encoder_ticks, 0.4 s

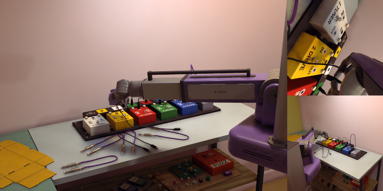R joints -19 84 152 -55 -57 -10, 777 75 124, 18 -86 -48, 91 33 -26, 0, tips 18 36 105, 19 55 103, 7 33 70, -8 29 64, -17 31 56. Torso joints 649. Base. Camera -447 1348 797, 61 -71 -34, -76 -64 -2
1833,3002,152,1422,1404,1937,0,18,36,105,19,55,103,7,33,70,-8,29,64,-17,31,56,649,0,0,2048

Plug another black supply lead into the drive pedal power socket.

1827,2973,194,1289,1374,2164,0,20,54,93,23,40,90,7,33,70,-8,29,62,-17,31,57,649,0,0,2048
